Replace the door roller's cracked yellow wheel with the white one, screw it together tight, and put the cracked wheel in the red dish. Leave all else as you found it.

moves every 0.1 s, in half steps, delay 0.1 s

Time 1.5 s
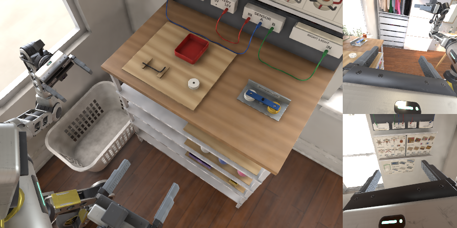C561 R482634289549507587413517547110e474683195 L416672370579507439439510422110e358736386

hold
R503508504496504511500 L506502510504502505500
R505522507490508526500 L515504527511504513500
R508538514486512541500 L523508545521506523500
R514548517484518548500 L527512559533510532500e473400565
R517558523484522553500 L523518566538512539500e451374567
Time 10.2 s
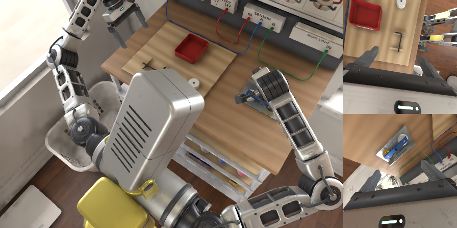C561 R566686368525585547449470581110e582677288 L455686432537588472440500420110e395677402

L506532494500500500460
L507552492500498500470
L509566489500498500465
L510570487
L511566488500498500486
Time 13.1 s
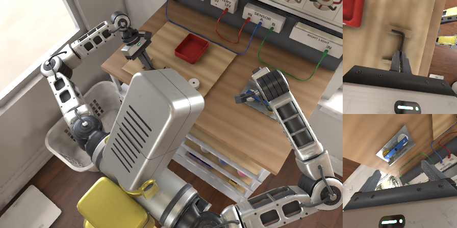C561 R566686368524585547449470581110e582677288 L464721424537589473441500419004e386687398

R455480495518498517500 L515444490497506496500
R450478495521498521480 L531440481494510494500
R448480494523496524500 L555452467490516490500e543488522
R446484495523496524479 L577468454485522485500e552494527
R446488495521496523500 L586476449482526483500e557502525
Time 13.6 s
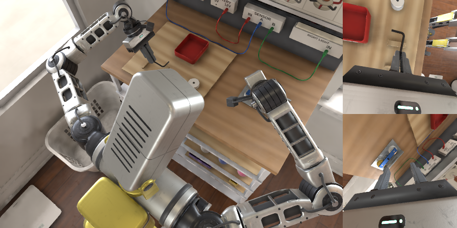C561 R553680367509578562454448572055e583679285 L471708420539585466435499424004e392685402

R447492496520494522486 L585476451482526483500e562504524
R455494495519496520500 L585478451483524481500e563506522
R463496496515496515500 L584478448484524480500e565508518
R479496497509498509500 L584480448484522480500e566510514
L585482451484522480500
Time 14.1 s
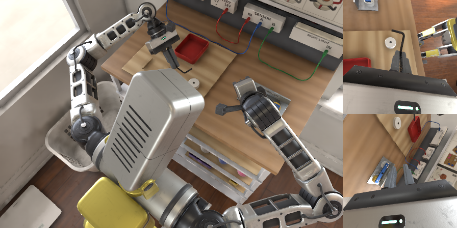C561 R540678366493565575463428559020e584685283 L494701406541571443418501442004e410686408

L583484450482522479500
L583484450483520477500
L582486452483520477500
L582488452483520477500
L581488454483518477500
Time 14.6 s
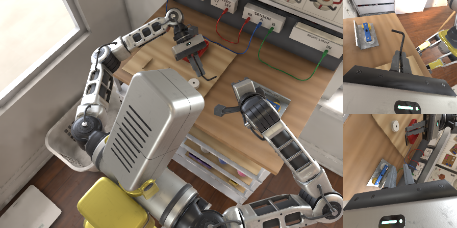C561 R540678365492564576464427558020e584686282 L517696392540552425409511459004e431690409

L575488457485516478500
L558492466488512484500
L539496476492510489500
L519496487
hold
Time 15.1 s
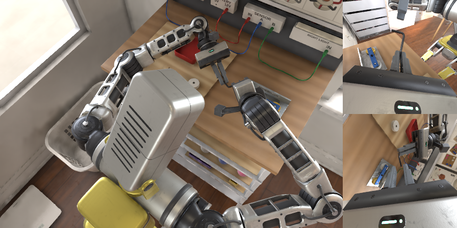C561 R540678365492564576464427558020e584686282 L534694381535536414407522471004e450694405

hold
hold
R498512512
R495524525502500501500
R495532534 L502502501498500499500
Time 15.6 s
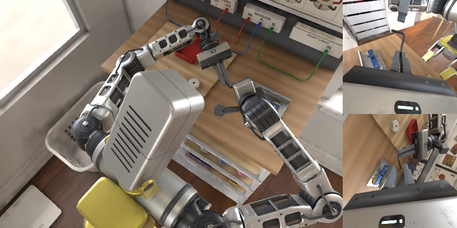C561 R539679366492564576464427558020e584686283 L535694381535535413407523471004e450694405

R496532537
R497528535 L500500500
R496522528
R497512514
hold
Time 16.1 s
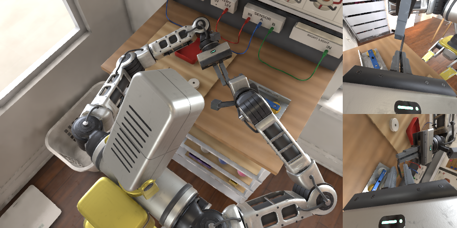C561 R538687375492564576465426558020e583690288 L535694381535535413407523471004e450695405

R500500500
R500500500500500500480
hold
hold
hold
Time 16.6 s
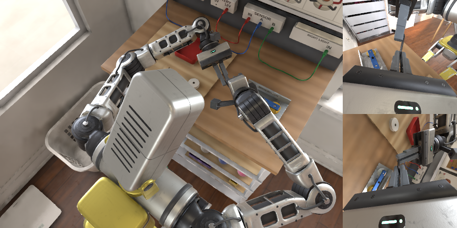C561 R538687376492564577464426558004e583691288 L535694381535535413407522471004e450695405

hold
hold
L500500500500500500517
hold
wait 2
L497496510
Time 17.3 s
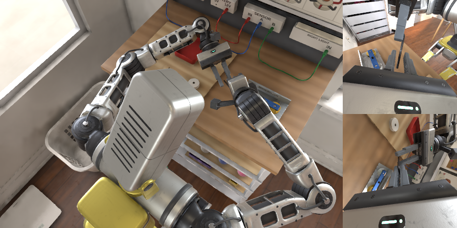C561 R538687376492564577465426558004e583691288 L535694381535535413407522471021e451694405

L489490528
L489488544503496504500
L497496554504486509500
R507498499496504503500 L512508548506480515500
R518496501488514509500 L527522538508474518500
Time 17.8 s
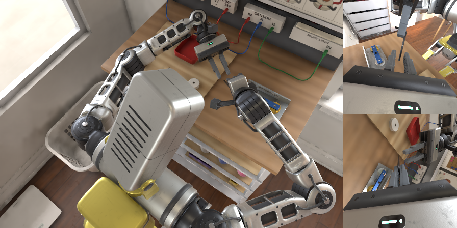C561 R538687376492564577465426558004e583691288 L534692390538537415408520467021e450691405

R524494502481520514500 L537530528510470519500
R527494501478522515500 L539534524510468519500e499486502
R530492501478524515500 L539534524508468518497
R529492502478524515500 L536532525506468517500
R529494502478524515500 L538532526506468517500
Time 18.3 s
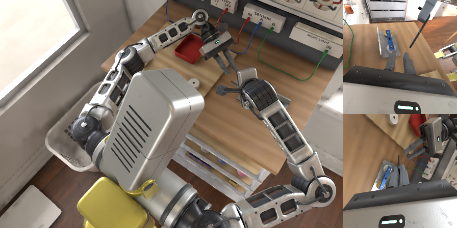C561 R545685376496575566485434574004e581686292 L543700398551551431417508444018e451688405

R529494502478526515500 L538532526507466516500
R530494501479526513500 L535530524507468516500
R527496501479526513500 L530526524506470515500
R530498501477526512500e489470515 L522518517504478509500
R530500501478526511500e491462509 L509508508
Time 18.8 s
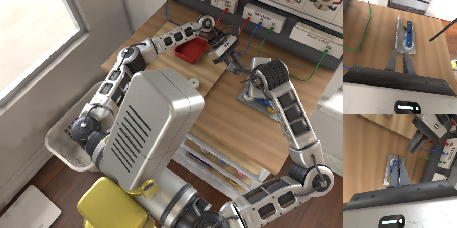C561 R552684377498587549513451586004e579679297 L553708405560563451437500422018e454686404

R530500501479528509500e491462504 L502502501
R528502500479528509500e488462509
R528504500480528507500e487460507
R529506502481530505500e484458507
R529506502479530504500e481458510
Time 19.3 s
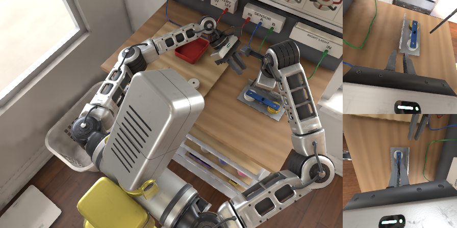C561 R560685377500595530540472587004e576669300 L554709406561565455440500420018e454686404

R528506500479530504500e479458513
R528508500479530504500e477468517
R528508500479528504500e473474524
R525508500479528504500e469476526
R525506500482526504500e468478528
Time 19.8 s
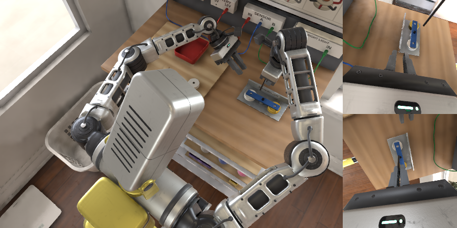C561 R568687377501599510564491576004e569659304 L554709406561565454440500420018e454686404

R519504499487520502500e477486524
R509502500e490494513
R503500499498502499500
R500500500
hold
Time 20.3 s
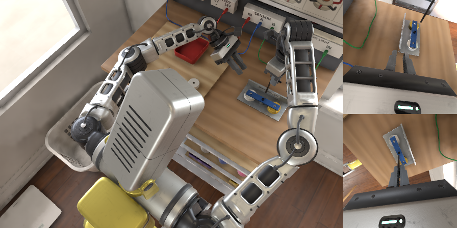C561 R572688377500600500575500567004e565656309 L554709406561564454440500420018e454686404

R500504500500506500500 L507506495
R498510499500516500500 L517518486
R498514499500526500500 L527530481
R498516499500530500500 L531534478500498500500
R498516499500530500500 L532534476
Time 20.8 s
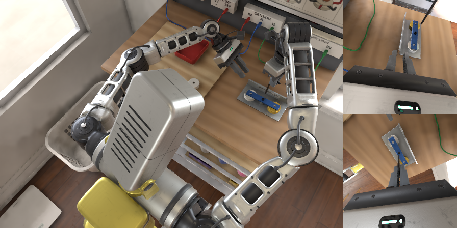C561 R572689376500600500582500558004e565657308 L557713403561564454440500420018e457687403

R498514499499528502500e500494491 L528530479
R497510498499520502500e499490493 L521522487
R498504499e499494493 L510508494
Re500498496
hold
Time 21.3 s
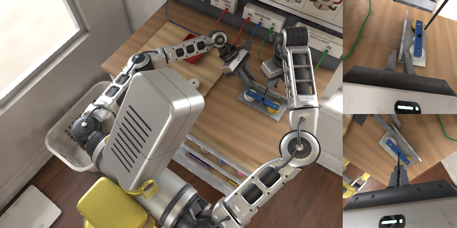C561 R571693376500600500592500540004e566656307 L564719399562564455441500419018e462690400

L499500502500500500481
hold
hold
L500500500
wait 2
R500508500500502500500
R500516500500504500500
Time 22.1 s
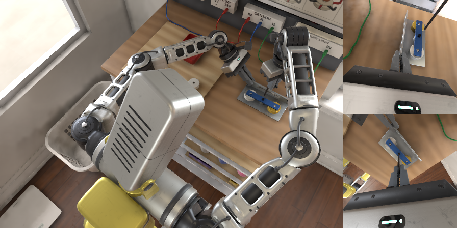C561 R571693376500600499592500540004e566656307 L563719399562565455441500419005e462690400

R500522500500506500500
R500522500
R500518500500502500500
R500514500
R500510500
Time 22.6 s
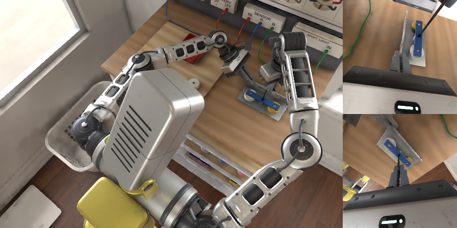C561 R571698376500600499593500537004e568658306 L563719399562565455441500419005e462690400

R500508500
R500506500
R500502500502500501500
hold
hold
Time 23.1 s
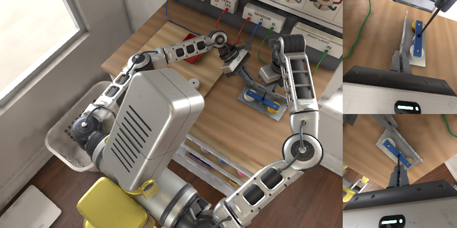C561 R571699376500600500593500537004e568658305 L563719399562565455441500419005e462690400

R501502503500490500500
R501502503500476500500
R503502504500458500500
R504502505500440500500
R505502507500420500500
